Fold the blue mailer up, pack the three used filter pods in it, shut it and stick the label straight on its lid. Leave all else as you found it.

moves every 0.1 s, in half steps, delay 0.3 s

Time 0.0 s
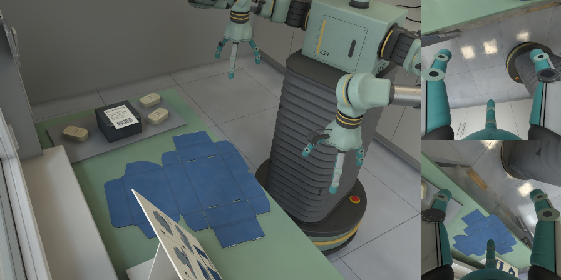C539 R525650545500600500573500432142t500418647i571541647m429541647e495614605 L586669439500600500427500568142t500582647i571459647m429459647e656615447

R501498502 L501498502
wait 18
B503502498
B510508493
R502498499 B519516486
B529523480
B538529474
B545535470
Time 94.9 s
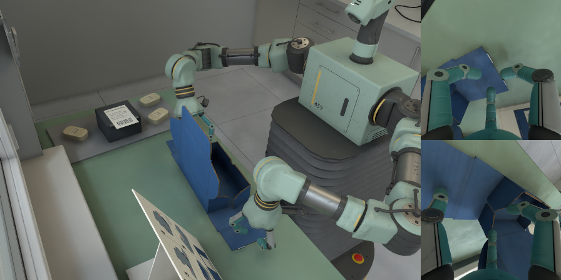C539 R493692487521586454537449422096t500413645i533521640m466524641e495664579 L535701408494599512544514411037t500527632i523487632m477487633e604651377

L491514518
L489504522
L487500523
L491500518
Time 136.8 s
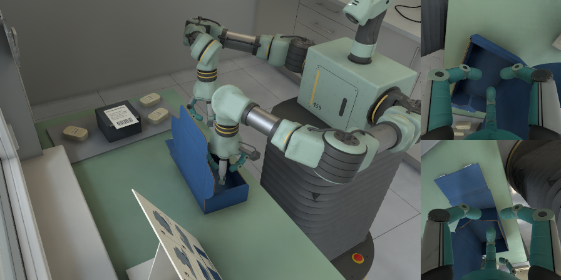C539 R502682503506599487589489455037t500473632i523513632m477513632e493639578 L514682445500600500480500402037t500526633i522487632m477487633e571626403

R455582522503552494500 L492578502
R479564511502528499500 L496560497
L499534498
hold
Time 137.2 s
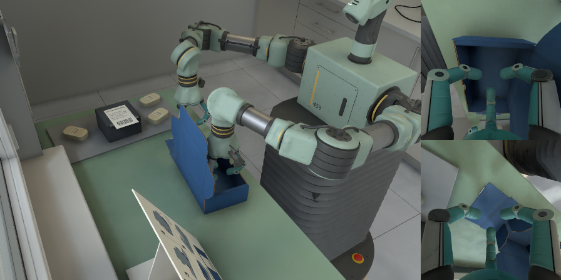C539 R489691509506599487556486419037t500473632i523513632m477513632e495646585 L512686448500600500446500416037t500526633i522487632m477487633e568628405

hold
L502500499500500500500
L502498499
hold
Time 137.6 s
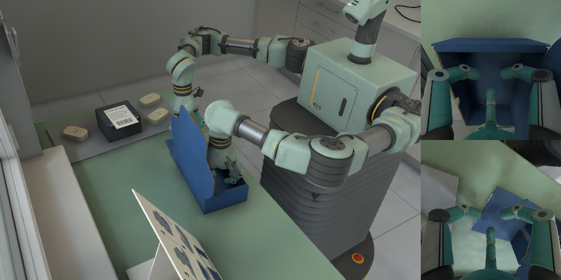C539 R485700511506599487541486410037t500473632i523513632m477513632e496651587 L511695448500600500442500418036t500526633i522487632m477487633e567633405

hold
hold
R504496498
R504496495 L504496498
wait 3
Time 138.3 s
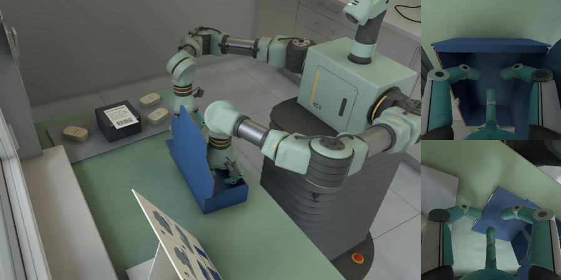C539 R485701511505599487541486410037t500473632i523513632m477513632e496651587 L511695448500600500442500418036t500526633i522487632m477487633e567633405

hold
R503504501 L504518500t500506501i508496503m493496503
R503512501 L504536500t500509506i512493510m489493509
R502520499 L504548500t500512508
R504522498 L504548500t500508507
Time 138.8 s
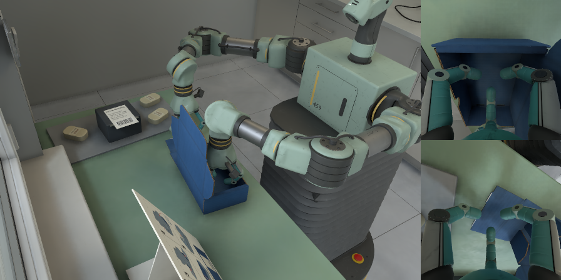C539 R485700511505599487541486410037t500473632i523513632m477513632e496651587 L511695448500600500442500418036t500526633i522487632m477487633e567633405

R504522498502498499500 L504542500t500505504
R505520497 L504538500t500504502i501500500
R505514493 L504526500t500504501
R505508488500500500500 Lt500503499
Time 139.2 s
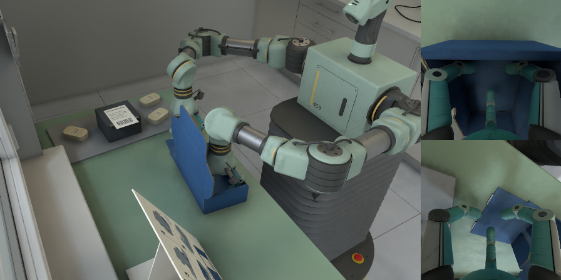C539 R485703511505599487541486410037t500473632i523513632m477513632e496652587 L511701448500600500442500418062t500538641i534480642m466480641e567637405

R505504484 Lt500503498i501499501
R507500483 Lm499499501
Li500498502m499498502
Rt500500501 Lt500501500i500497503
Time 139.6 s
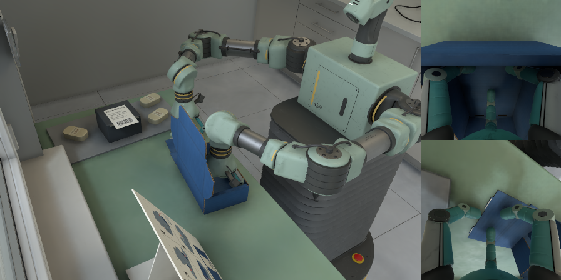C539 R485706510506599488542486410037t500473632i523513632m477513632e496654586 L511704448499600500442500418061t500537641i534481641m466481641e567639405

hold
Rt500503500 Lt500500501m499497503
Rt500503500 Lt500499501i500496504
Rt500504500
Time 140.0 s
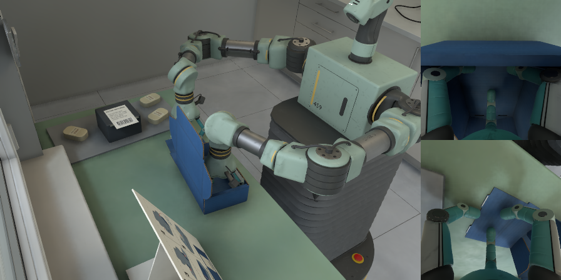C539 R486706509506599488542486410038t500471632i523513632m477513632e495654584 L511704448500600501442501418062t500539639i535482640m466481640e567639405

R504500495 Lt500499500m498497503
R503494496494500497500 Lt500499500i500496504m498497503
R503488496488500495500t500505499 Lt500499500
R504482498481500490500 Lt500499500
R504478498477500490500t500506498 Li501496503
R503482496480500492500 Lm497497502
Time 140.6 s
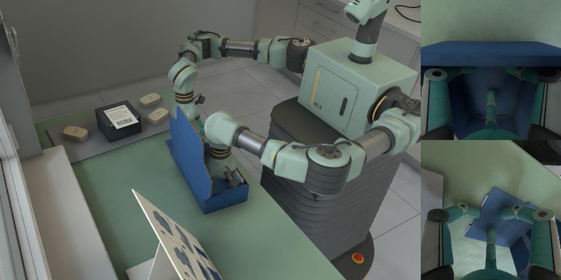C539 R486705508506599487541485410038t500471634i523513632m477513632e495654584 L511704448500600501442501418061t500537640i534481641m466481641e567639405

R503488496t500507497
Rt500508497 Li501495503m497496502
Lt500502501
R503496494499498498500t500508496 Lt500503502
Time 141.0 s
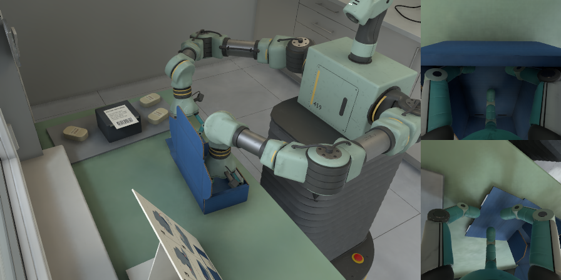C539 R486703508511597477540474412039t500471634i523513632m477513632e497655589 L511704448500600501442501418061t500537640i534481642m466480642e567639405

Rt500508496 Lt500503502
Rt500509496 Lt500503501m496496502
L504522500498500501500t500503501
R505496493497500499500t500509496 Lt500504501
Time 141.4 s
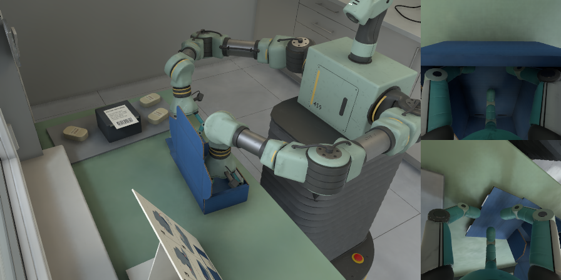C539 R486703509511596476540473412038t500471634i523513632m477513632e498656590 L511704448500600501442501418062t500538641i534480642m466480642e567639405

R505488493485500492500 Li502495503
R507478492470500486500
R506470490458498481500 Lt500504501
R508464489455498479500 Lm495496502
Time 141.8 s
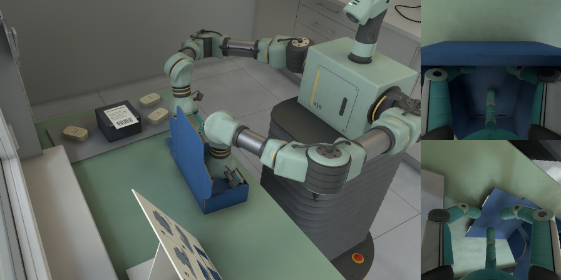C539 R486703509512596475540473413038t500472633i523513632m477513632e498655590 L511704448500600500442500418062t500539641i534480642m466480642e567639405

R507464487456498480500t500509496 Lt500503501
R508464485459500483500 Li501494503
R510468481467500486500t500505499 Lt500502501
R511472478477500490500t500502501 Lm494496502
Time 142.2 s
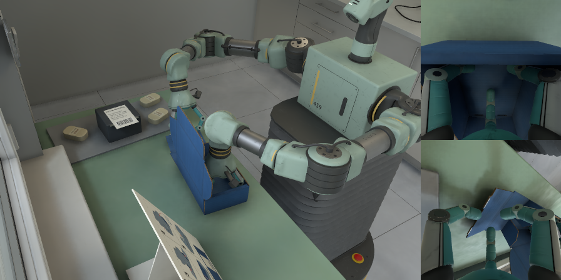C539 R486698508520588457537453420036t500475631i523513632m477513632e501658596 L511704448500600500442500418063t500540642i535481642m467480642e567639405

R514476475t500499503 Lt500501500
R514478475t500495503
R514484475500500500500t500493503 Lm494496502
R512492476505500502500 Lt500501500i502494502
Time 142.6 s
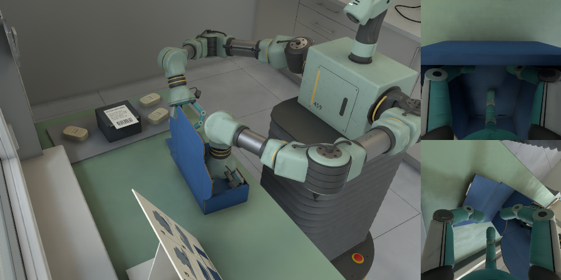C539 R488693505526578444533438429032t500481629i523513632m477513632e503660599 L511704447500600500442500418063t500540642i534480642m466480642e567639405

R511506478512500505500
R509518482518500509500
R504530491528500515500 Lt500501500m493496502
R502536499536500517500 Lt500499500i502494503
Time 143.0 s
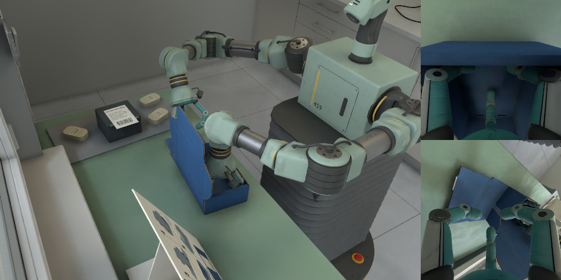C539 R489691501526578444533438429036t500474632i523513632m477513632e502660597 L511704447500600500442500418063t500540641i534480642m466480642e567639405

R500542500542500519500
R500540500542500519500
R501528497531500515500 Lm493497503
hold
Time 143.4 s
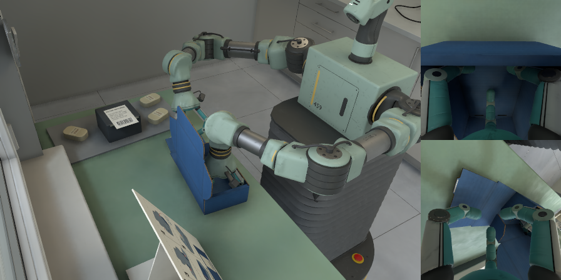C539 R490696500521587456537451421037t500474632i523513632m477513632e500659592 L511704447500600500442500418063t500540641i534480641m466480641e567639405

R500504500
Li503494503
hold
R502500499 Lt500499500m492497503
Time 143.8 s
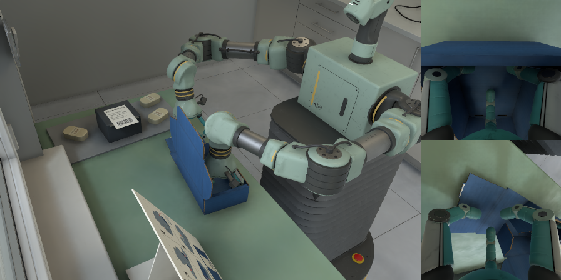C539 R490701500514594469540466415037t500474632i523513632m477513632e496657586 L511704447500600500442500418063t500539641i534480641m466480642e567639405

R501498502
R493490517502500499500
R485484535505500502500
R478488548514500506500
R476500553524500512500
R483516541527500513500
